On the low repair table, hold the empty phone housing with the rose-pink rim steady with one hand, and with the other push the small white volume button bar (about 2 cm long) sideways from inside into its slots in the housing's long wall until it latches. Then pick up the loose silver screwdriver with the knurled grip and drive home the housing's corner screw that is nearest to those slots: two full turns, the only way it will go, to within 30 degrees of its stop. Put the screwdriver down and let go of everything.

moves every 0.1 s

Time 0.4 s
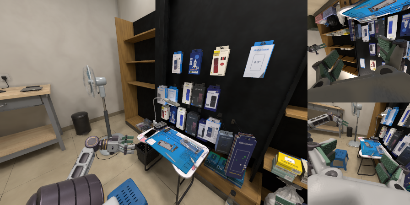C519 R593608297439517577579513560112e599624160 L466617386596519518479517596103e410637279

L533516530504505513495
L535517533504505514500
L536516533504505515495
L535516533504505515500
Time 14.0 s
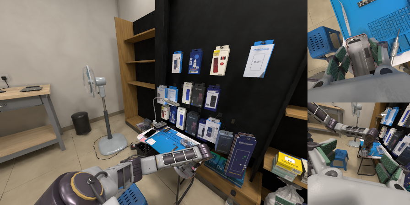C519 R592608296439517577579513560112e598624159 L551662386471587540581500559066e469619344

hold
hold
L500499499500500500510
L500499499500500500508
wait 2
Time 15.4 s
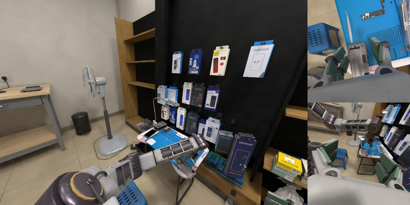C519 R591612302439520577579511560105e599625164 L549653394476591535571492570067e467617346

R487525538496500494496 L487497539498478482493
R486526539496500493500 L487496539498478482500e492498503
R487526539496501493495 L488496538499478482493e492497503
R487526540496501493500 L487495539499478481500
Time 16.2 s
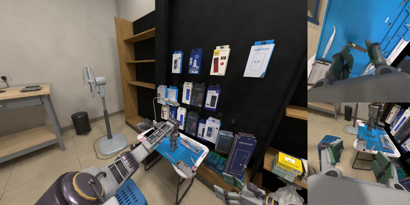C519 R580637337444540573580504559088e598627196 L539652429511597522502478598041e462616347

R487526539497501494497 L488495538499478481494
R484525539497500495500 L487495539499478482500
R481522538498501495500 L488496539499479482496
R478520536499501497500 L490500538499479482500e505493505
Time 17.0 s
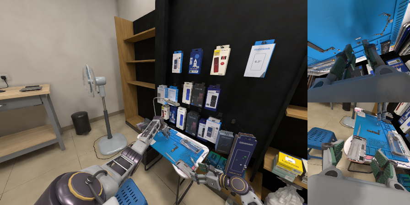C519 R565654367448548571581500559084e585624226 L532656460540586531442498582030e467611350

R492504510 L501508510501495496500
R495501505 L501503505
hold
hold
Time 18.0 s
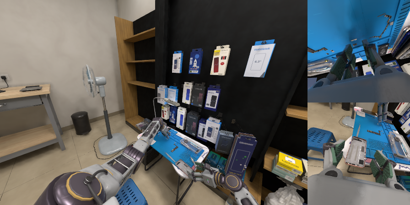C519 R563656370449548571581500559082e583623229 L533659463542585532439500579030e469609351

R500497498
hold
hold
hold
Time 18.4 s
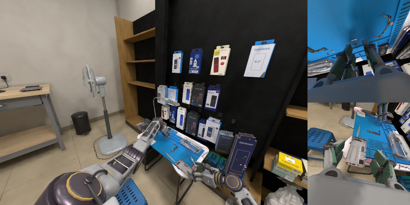C519 R563656370449548571581500559082e583624228 L533659463542585532439500579030e469609351

R497502501 L501499499
R495506503500500500497 L502500498500500500497
R495508503e496497507 L502500498
R497508502 L501500498
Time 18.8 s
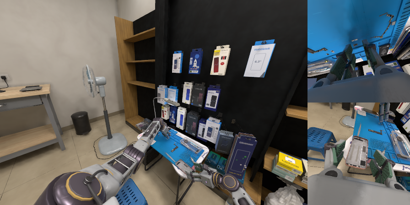C519 R562659371448548571581500559079e582623230 L533660463542585532439500579030e470609351

R498507502 L502500498
R497506502500500500494 L502500498500500499496
R498502501 L502500499
hold
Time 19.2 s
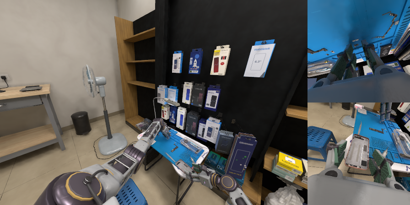C519 R561662372448548571581500559073e581623231 L535661462543585532439501579026e470609350

L501498498
L500498498
hold
R500499499500501500494
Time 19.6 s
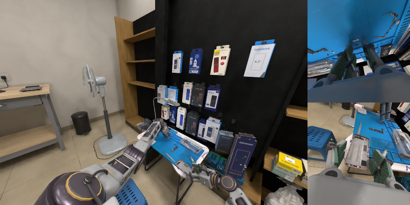C519 R561662372449549571581500559073e581623231 L535662462542585532439501579026e471609350

hold
R500498499500500500500
hold
hold
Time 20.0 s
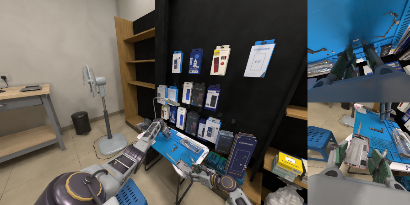C519 R561662372449549571581500558067e581623231 L535662462542585532439501579026e471609350

R500498499500500500490
hold
hold
hold
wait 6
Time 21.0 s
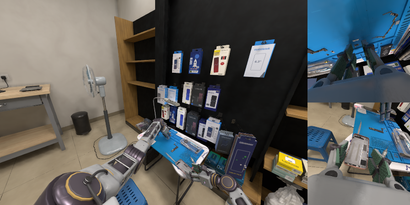C519 R561662372449549571581500558066e581623231 L535662462542585532439501579026e471609350

L500497497
hold
hold
L500497499
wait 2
L500498499
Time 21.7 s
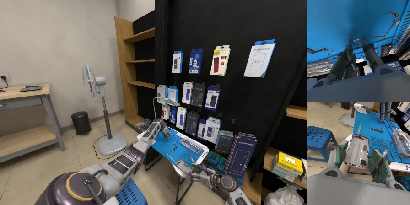C519 R561662372449549571581500558066e581623231 L535661462542585532439501579026e470609350

L500499500
L500500500501499501500
hold
L500499498500500500500
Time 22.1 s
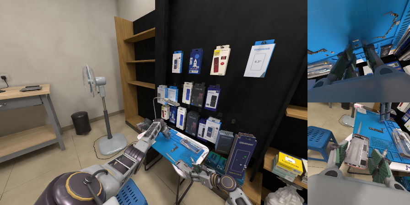C519 R561662372449549571581500558066e581623231 L535662462541585533438500578026e471609350

hold
L499498498
L499499498
hold
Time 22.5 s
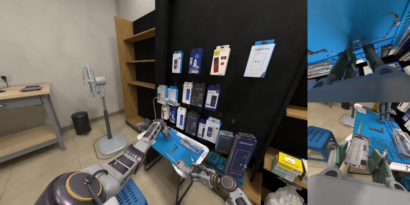C519 R561662372449549571581500558066e581623231 L535663462542585533438500579026e471609350

L500498499
L500498499
L500499498
L500499498
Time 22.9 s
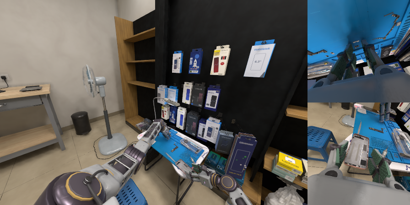C519 R561662372449549571581500558066e581623231 L535663462542585533438500579026e471609350

hold
L500498499
hold
L500499499
hold
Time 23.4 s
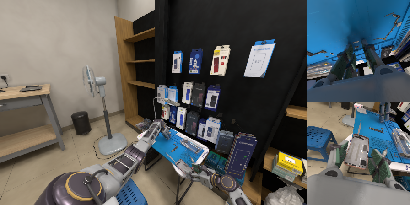C519 R561662372449549571581500558066e581623231 L535663462542585533438500579026e471609350

L499498498
L499499498
hold
L500498498
hold
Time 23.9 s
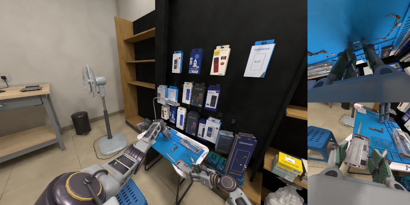C519 R561662372449549571581500558066e581623231 L535663462542585533438500579026e471609350

hold
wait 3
L500498499500500500497
hold
hold
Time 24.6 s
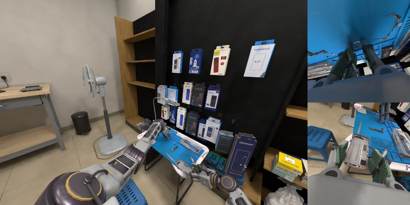C519 R561662372449549571581500558066e581623231 L535663462542585533438500579023e471609350

L499498499500500500497
hold
hold
L499498499501500500494
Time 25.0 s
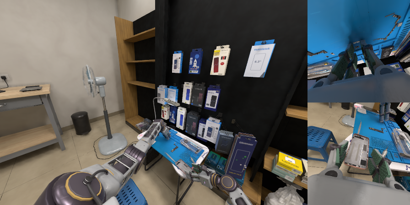C519 R561662372449549571581500558066e581623231 L535663462542585532438500579018e471609350

hold
hold
hold
hold
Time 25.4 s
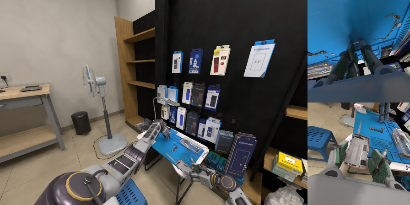C519 R561662372449549571581500558066e581623231 L535664462542585533438500579017e471609350

hold
hold
hold
L502488494499504503500
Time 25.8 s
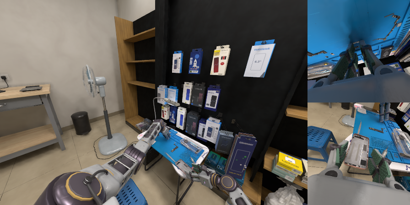C519 R561662372449549571581500558066e581623231 L535663462542585532439500579017e471609350

L504479489499510505500
L506479481498519509500
L508487474497526512500
L509490471497528514500
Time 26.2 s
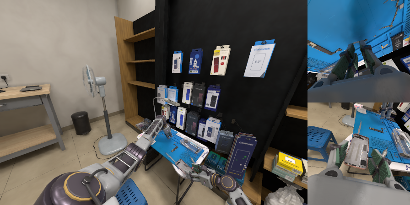C519 R561662372449549571581500558066e581623231 L538657453537591518466495594016e472606352

L509491470497529514500
L509490471496530514500
L509491470496530514500
L508491469497530513500
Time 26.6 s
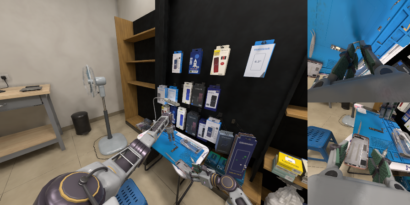C519 R561662372449549571581500558066e580623231 L541654441521598501511497599017e477601353

L507493468499530512500
L506494467501531509500
L504497466502532507500
L503499466502533506500
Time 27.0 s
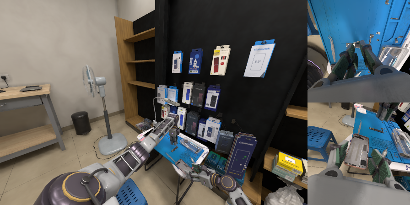C519 R561662372449549571581500558066e580623231 L543652429509600497550498587017e476606351

L504499465502533505500e487511496
L503498466501533504500
L502498467500533503500
L502498468498533502500
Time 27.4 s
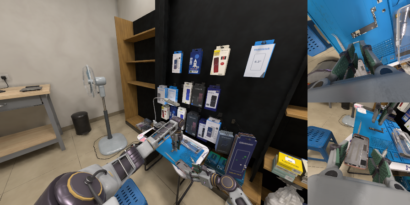C519 R561662372449549571581500558066e580623232 L544652415501600498585500553017e469611350

L501497470496532500500
L500497471494532499500
L500497472493532499500
L500497472493532500500
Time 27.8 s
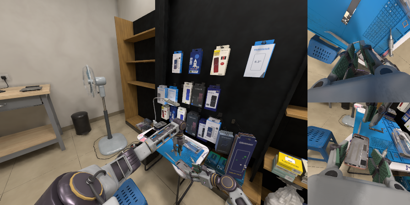C519 R561662373449549571581500558066e580623232 L544652402499599489600501501017e464613349

L501498472493532501500e497494505
L502503473491532502500e499485511
L501507476489531504500e504479513
L501509478489529505500e509478512
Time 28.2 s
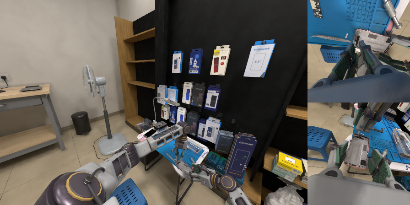C519 R561662373449549571581500558066e581623232 L544654391487597479589502455014e463608353

L501505486493518503500e508485507
hold
hold
hold
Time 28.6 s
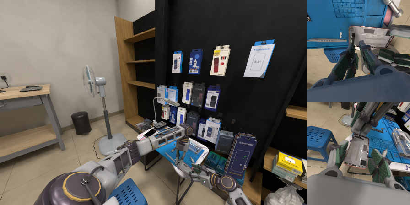C519 R561662373449549571581500558066e580623232 L544656389483596477584502446014e465604354

L500498505506506493500
L500497510512512486500
L499496512514513483500
L499496512514513483500
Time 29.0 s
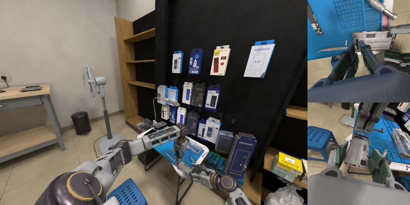C519 R561662373449549571581500558066e580623232 L544655394501600494574496432014e454604355

L500497512514514483500
L500497512514514482500
L500496512514514482500
L500496511514514483500
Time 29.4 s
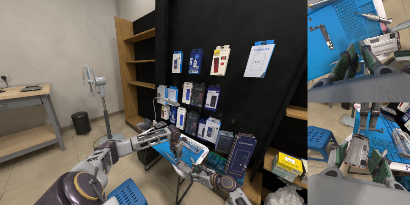C519 R561662373449549571581500558066e581623232 L545655399527595512556494417014e437603353

L500500510514513483500
L500505507513513483500
L500509503511510486500
L500510501508507490500
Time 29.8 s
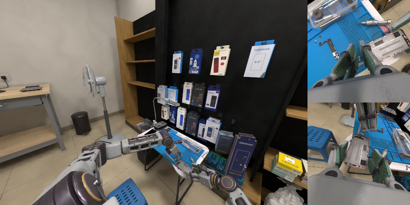C519 R561662373449549571581500558066e581623232 L545658402550584521540499408014e424601350

L500507500505504495500
hold
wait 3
L500499499
hold
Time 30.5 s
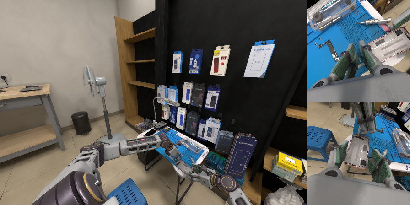C519 R561662373449549571581500558066e581623232 L545660402553582522538501408014e422601349

L500499500
hold
L500498499
hold
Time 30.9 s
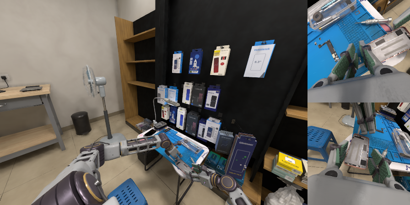C519 R561662373449549571581500558066e581623232 L545660403553582522538500408014e422602349

L499498500500500498500
L497500501502501494500
L495502502503501493500
L496503502502500494500
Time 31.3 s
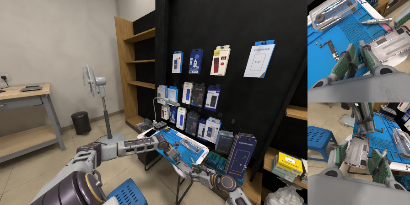C519 R561662373449549571581500558066e581623232 L543661404559577524537500407014e419601348

L498502501502500496500
hold
hold
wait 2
L500499500
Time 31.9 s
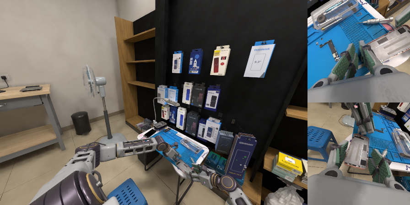C519 R561662373449549571581500558066e581623232 L543662404561575525537500407014e418601347

L500500500500501500500
hold
L500499499
L500499499
